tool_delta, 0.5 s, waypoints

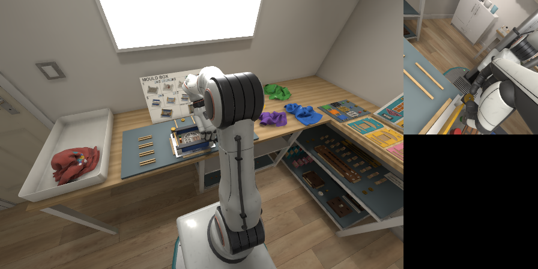R 50 584 509, 0 100 0, 53 0 -85, 7, tips 22 46 154, 25 86 157, 9 64 90, -14 61 80, -32 59 73. Base. Camera 669, 0 74 68, 100 0 0

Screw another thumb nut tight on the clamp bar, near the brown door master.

R499499502499499520493t505514494i503485492m500499501r500500499l501500501 B499499500
